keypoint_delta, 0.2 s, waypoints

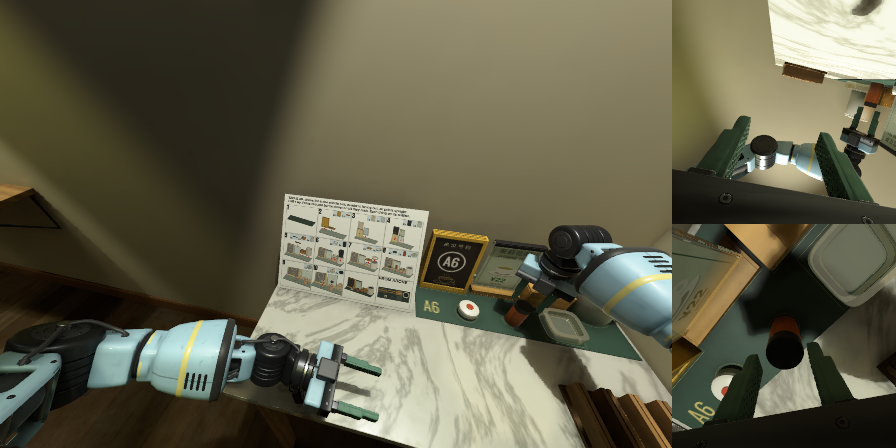R 500 541 366, 0 100 0, 69 0 -72, 44. L 70 530 160, 96 18 -22, 22 0 98, 63. Base. Camera 633, 0 62 79, 100 0 0

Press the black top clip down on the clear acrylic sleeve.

R497459492499499491502499508 L500500500 B500500500
